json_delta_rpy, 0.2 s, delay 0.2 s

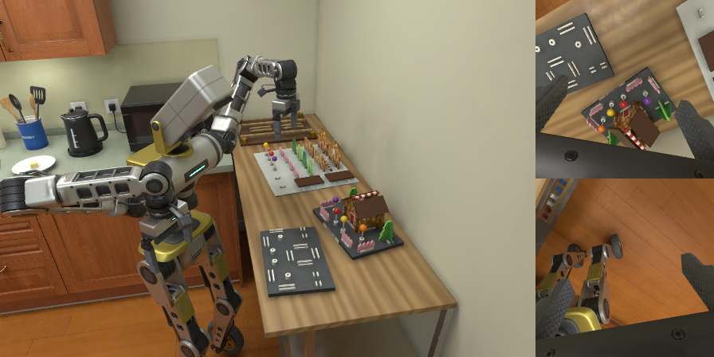R 288 -319 301, 0 0 -100, 0 -100 0, 110. L 293 278 386, 0 0 -100, 0 100 0, 110. Base. Camera 851 -803 914, -44 74 -51, 87 49 -3

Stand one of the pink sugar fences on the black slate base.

{"left": {"position": {"x": -5.9, "y": 15.6, "z": -15.9}, "rotation": {"roll": 0.0, "pitch": 0.0, "yaw": 4.8}, "grip": 0.53}}
